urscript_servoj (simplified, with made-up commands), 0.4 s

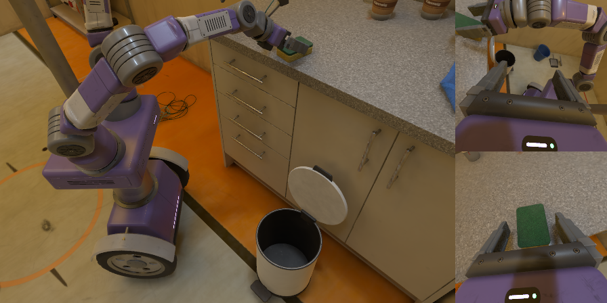R joints -10 45 31 77 114 -28 35, 636 122 956, 68 44 -58, 54 -84 0, 94. L joints 12 -2 -4 94 39 85 107, 390 195 1078, 24 -82 -52, -84 -45 32, 94. Torso joints 20. Camera 508 -733 1439, -8 66 -75, 100 3 -8
right: servoj([-0.1829, 0.7781, 0.5330, 1.3522, 1.9896, -0.4870, 0.6044])
right: rq_move(0)
left: servoj([0.2133, -0.0430, -0.0664, 1.6480, 0.6835, 1.4801, 1.8609])
left: rq_move(0)
set_torso([0.020])

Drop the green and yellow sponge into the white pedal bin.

right: servoj([-0.1974, 0.8453, 0.5115, 1.2996, 1.9638, -0.4680, 0.6089])
right: rq_move(109)
